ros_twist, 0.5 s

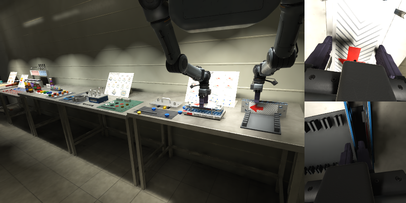R 563 -292 106, 0 0 -100, 96 -28 0, 14. L 518 55 84, 0 0 -100, -96 28 0, 89. Base. Camera -701 33 505, 90 31 -30, 30 -95 -8

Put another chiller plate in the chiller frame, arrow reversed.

right_twist: {linear: {x: 0.000, y: 0.000, z: -0.032}, angular: {x: 0.00, y: 0.00, z: 0.00}}
right_gripper: {position: 0.000}
left_twist: {linear: {x: 0.000, y: 0.000, z: -0.024}, angular: {x: 0.00, y: -0.01, z: 0.00}}
left_gripper: {position: 0.094}
cmd_vel: {linear: {x: 0.000, y: 0.000}, angular: {z: 0.000}}
